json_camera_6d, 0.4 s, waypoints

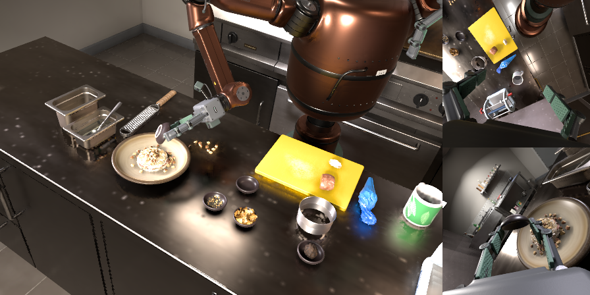R -159 -40 1150, -80 50 -33, -41 -5 91, 67. L 535 -227 957, -8 77 63, 97 -8 23, 138. Camera 835, 8 -77 -63
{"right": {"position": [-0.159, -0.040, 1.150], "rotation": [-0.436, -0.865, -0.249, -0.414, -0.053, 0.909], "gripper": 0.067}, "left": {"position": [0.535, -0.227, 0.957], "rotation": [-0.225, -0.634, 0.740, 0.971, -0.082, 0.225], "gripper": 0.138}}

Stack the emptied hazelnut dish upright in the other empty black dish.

{"right": {"position": [-0.109, -0.038, 1.139], "rotation": [-0.594, -0.758, 0.270, 0.001, 0.335, 0.942], "gripper": 0.055}, "left": {"position": [0.535, -0.227, 0.957], "rotation": [-0.225, -0.633, 0.740, 0.971, -0.081, 0.226], "gripper": 0.138}}
